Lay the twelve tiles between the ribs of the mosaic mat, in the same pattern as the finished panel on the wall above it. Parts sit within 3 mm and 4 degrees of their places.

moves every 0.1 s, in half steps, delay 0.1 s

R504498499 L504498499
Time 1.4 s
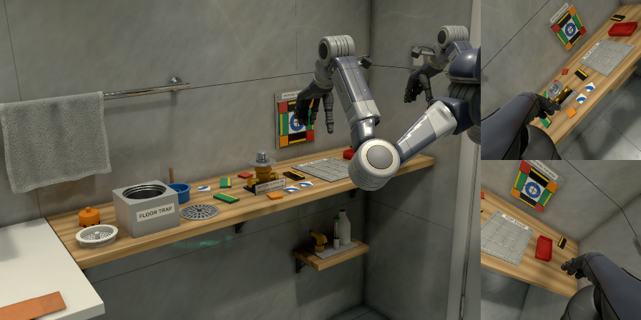C517 R639577655500600500468500595096t515488623i521606624m504606625r487607622l472604602e657579576 L547576584500600500532500405096t515512623i521394624m504394625r487393622l472396602e565582509

Lm500502500
Li498500500m500519499r500511501l500502501
R502500498 L502498498i496500500m500544485r500542494l502524507
Li495500500m501556462r502564467l506554496
Li496500500m502543456r503553447l507562469
Lm502520467r502526452l504540454
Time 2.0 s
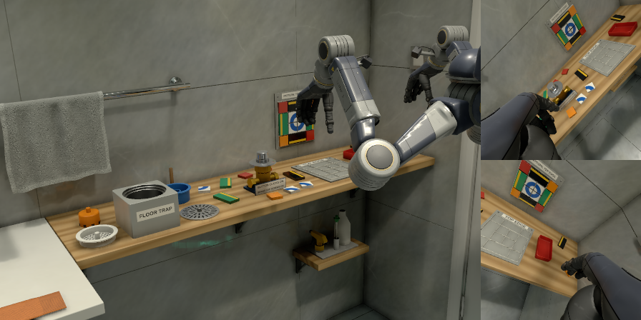C517 R639577655500600500468500595096t515488623i521606624m504606625r487607622l472604602e657579576 L547576584500600500532500405077t515512623i517394624m505446601r488448605l476435607e565582509

Lm501505486l502514464
Lm501502493r500500493l501500484
Lm500500495r500500498l501500497
Rm500498500 Ll501500498
Ri498500500m500481499r500489501l500498501 Lr500499499l500500498
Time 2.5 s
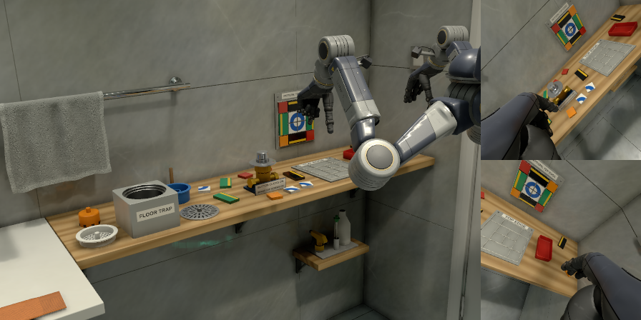C517 R639577655500600500468500595096t515488623i521606624m504606625r487607622l472604602e657579576 L547576584500600500532500405072t515512623i515395624m506457575r490460567l479461563e565582509

Ri496500500m500456485r500458494l502476507
Ri495500500m502444462r502436467l506446496 Ll500500498
Ri496500500m502457456r503447447l507438468
Rm502480467r502475452l504460454
Rl502486464 Ll500500499
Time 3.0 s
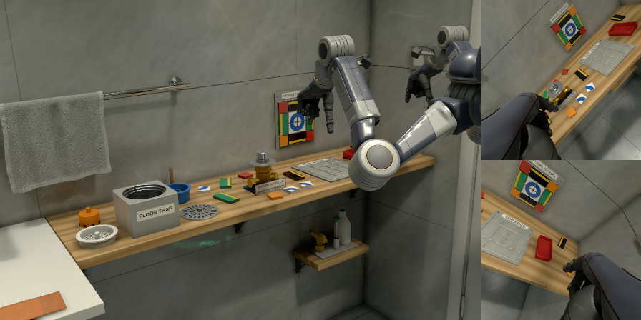C517 R639577655500600500468500595073t515488623i516605624m506546586r490540582l478542588e657579576 L547576584500600500532500405072t515512623i515395624m506456574r490460566l478461561e565582509

Rm500498493r500500493
Rm500500495r500500498l501500497
R504492499l501500498 L504494499
R504480499r500500499l501500498e500480500 L504480499e500482500
R502464498e500464500 L504462497e500464500
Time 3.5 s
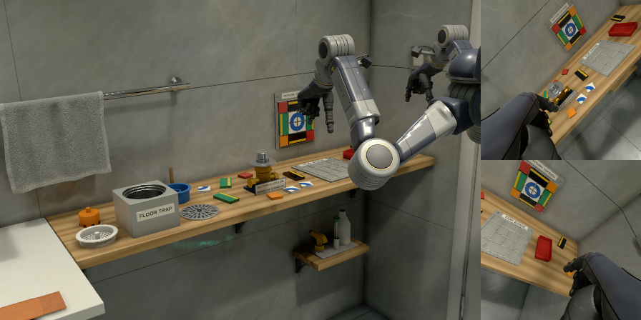C517 R639576655500600500468500595072t515488623i515605624m506544574r490540567l479538563e657578577 L547575584500600500532500405072t515512623i515395624m506456574r490460566l478461560e565582509

R502452498l500500498e500454500 L504450497e498454502
R504446497e499452504 L504446497e496450503
R504452499e498454502 L502452500e498454502
R504458499l500501499e500458500 L502458500e500460502
R502466498e502464498 L502464500e504466499
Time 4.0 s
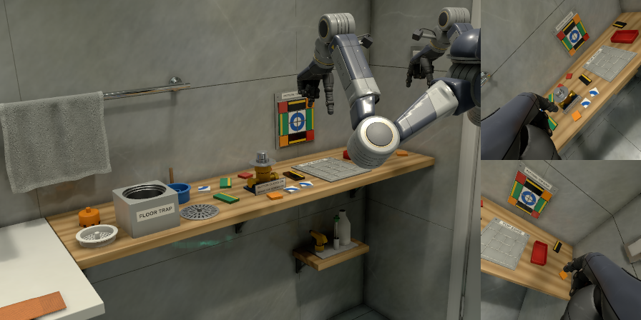C517 R639563655500600500468500595072t515488623i515605624m506544574r490540566l479538561e657567577 L547562584500600500532500405072t515512623i515395624m506456574r490460566l478461560e564570509

R502478498e503476495 L504478497e506478497
hold
hold
L502498500
R504498499
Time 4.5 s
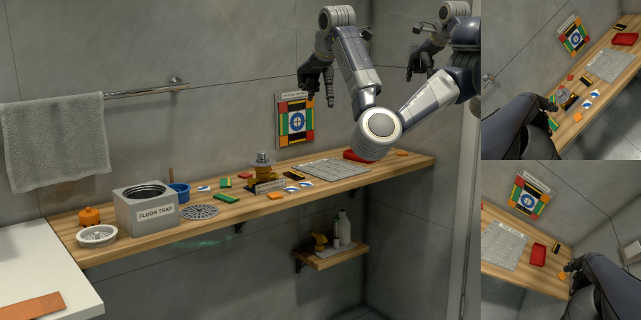C517 R639560655500600500468500595072t515488623i515605624m506544574r490540566l478539560e657561576 L547559584500600500532500405072t515512623i515395624m506456574r490460566l478461560e565565509

hold
Le498508511
Le496520527
Le496526537
hold
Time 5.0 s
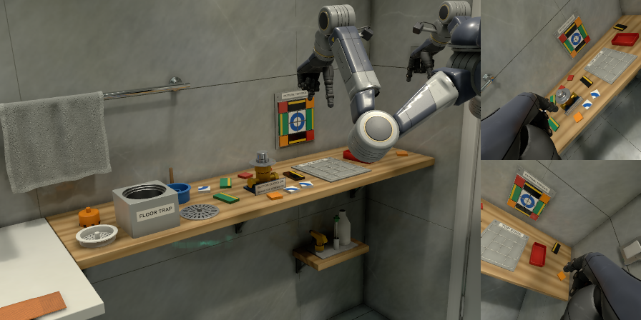C517 R639560655500600500468500595072t515488623i515605624m506544574r490540566l478539560e657562576 L547559584500600500532500405072t515512623i515395624m506456574r490460566l478461560e565568514

hold
hold
hold
Re504508512
R502498500e511526531
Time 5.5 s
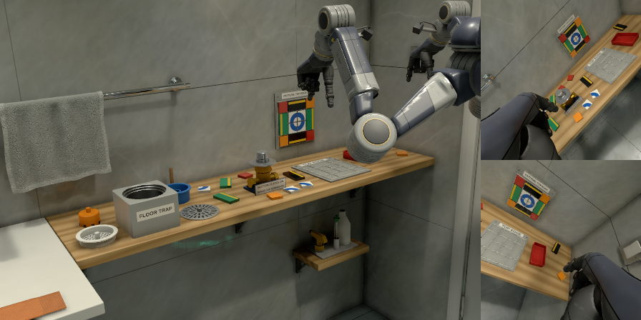C517 R639560655500600500468500595072t515488623i515605624m506544574r490540566l478539560e658562577 L547559584500600500532500405072t515512623i515395624m506456574r490460566l478461560e565569514

Re517534544
Re520534547
Re522532549
Re524528547
hold
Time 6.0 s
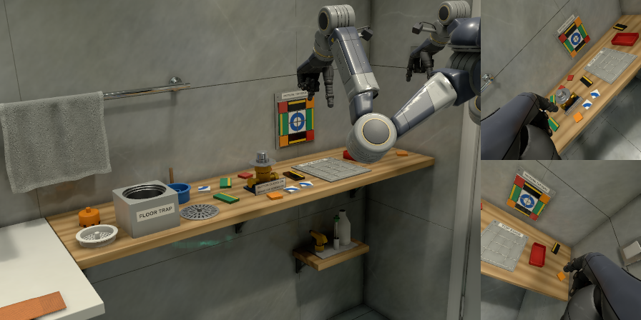C517 R639560655501600500468500595072t515488623i515605624m506544574r490540566l478539560e662570587 L547559584500600500532500405072t515512623i515395624m506456574r490460566l478461560e565569514

hold
hold
hold
L504508524500508500500t500492502i500513502e496494501
L505522552500516500500t500488502i500517502e492494512
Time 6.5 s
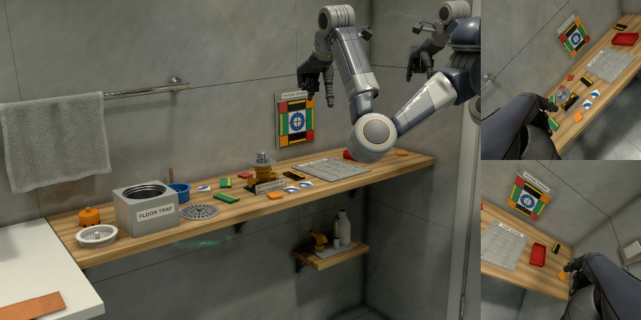C517 R639560655500600500468500595072t515488623i515605624m506544574r490540566l478539560e664571590 L547559584500600500531500405072t515512623i515395624m506456574r490460566l478461560e565569514

R504500499 L506536574500520500500i500515501e491506532
L506546586500524502500t500489500i500510500e493516546
L505554588502526502500t500491499i500503499e496520551
L506556586502526500500t500492499i500503500e497520553
L506558586502526500500t500497500i500506500r500500499e499520555
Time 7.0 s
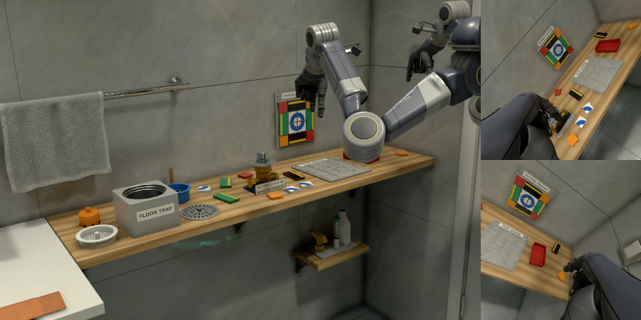C517 R639560655500600500468500595072t515488623i515605624m506544574r490540566l478539560e664571590 L548573608500600500508499400043t515494624i515414625m506456574r490460566l478461560e563571526

L506558586502526502500t500485500i501518499m500500497r500500497l501499498
L506562584502524502500t500495500i500505500m500500499r500500499l501499500
L505562578500524502500t499500500i500495500m500500501r500500501
L504552562500520502500t500506500m500500502l500500501
L503536542502512502500i499493500
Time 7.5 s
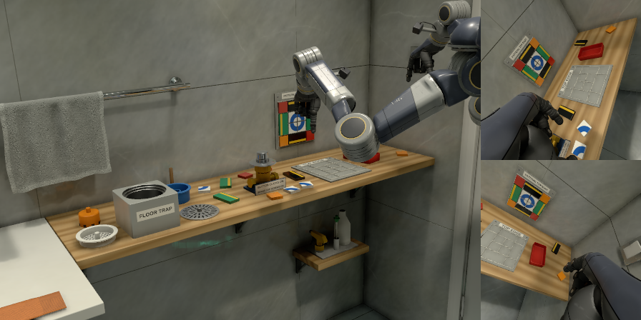C517 R639560655500600500468500595072t515488623i515605624m506544574r490540566l478539560e664571590 L549588629500600499487499401035t515488625i516419625m506456574r490460566l479461560e563574538

L503518520502506500500
hold
L504498497
hold
hold
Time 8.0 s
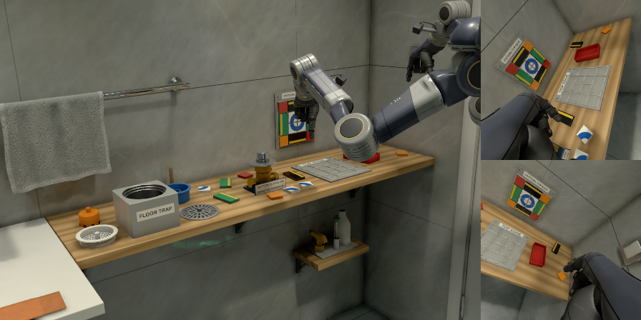C517 R639560655500600500468500595072t515488623i515605624m506544574r490540566l478539560e664571590 L549592633500600500482500402040t515491625i515415625m506456574r490460566l478461560e564575543

L502498500
Le506510513
Le518526525
Le524534535
Le527532538
Le527528540
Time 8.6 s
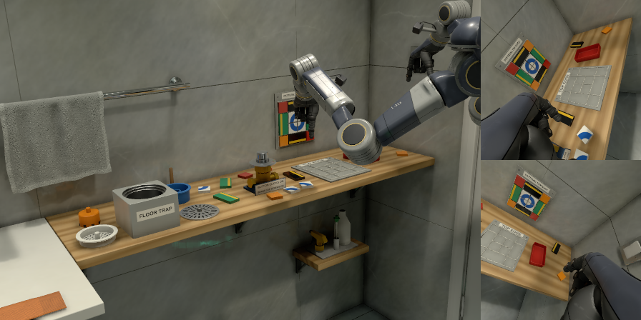C517 R639560655500600500468500595072t515488623i515605624m506544574r490540566l478539560e664571590 L549592633500600500483501402040t515491625i515415625m506456574r490460566l478461560e569582549

Le529524540
Le529522540
Le524518536
hold
hold
